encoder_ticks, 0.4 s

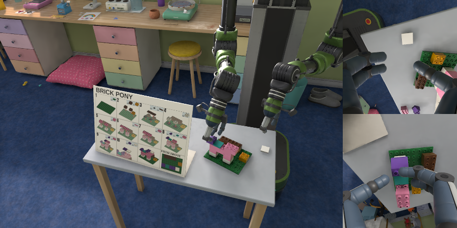R joints -9 -1 104 -19 -68 -150, 515 -188 106, 0 0 -100, -94 34 0, 25, tips 0 -26 130, 12 7 131, -12 26 131. L joints -35 -9 112 -11 -64 -163, 406 12 104, -1 0 -100, 94 -34 -1, 43, tips 0 31 130, 12 -29 131, -12 -29 131. Torso joints 643. Base. Camera 1244 -96 848, -72 -26 -65, -30 95 -5
1948,2034,3235,1828,1277,342,25,0,-26,130,12,7,131,-12,26,131,1645,1941,3323,1924,1316,192,43,0,31,130,12,-29,131,-12,-29,131,643,0,0,2048

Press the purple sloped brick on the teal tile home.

1949,2030,3221,1826,1293,348,13,0,-18,129,12,4,131,-12,18,131,1645,1941,3323,1924,1316,192,43,0,31,130,12,-29,131,-12,-30,131,643,0,0,2048
